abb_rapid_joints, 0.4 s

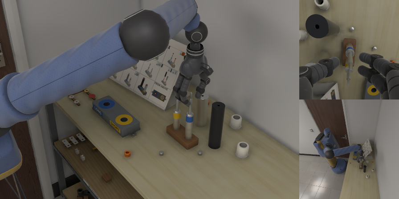R joints 139 43 -140 102 -72 30 -39, 753 -406 227, -1 0 -100, -100 4 1, 39, tips 0 -32 177, 15 30 178, -15 30 178. Torso joints 551. Base. Camera -178 -1323 1114, 51 64 -57, 78 -62 0
MoveAbsJ [138.7,43.5,-139.7,101.7,-71.6,29.9,-39.5], vmax, fine, tool0;
g_MoveTo 39.2;
Set_thumb [0.0,-31.6,176.9];
Set_index [15.2,30.1,178.0];
Set_middle [-15.2,30.1,178.0];
Set_torso [550.5];
Set_base [0.0,0.0,0.0];

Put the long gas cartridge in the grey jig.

MoveAbsJ [132.4,46.2,-136.4,103.3,-70.7,23.9,-38.0], vmax, fine, tool0;
g_MoveTo 39.8;
Set_thumb [0.0,-31.6,177.0];
Set_index [15.2,30.4,178.1];
Set_middle [-15.2,30.5,178.1];
Set_base [-0.1,-0.1,0.0];
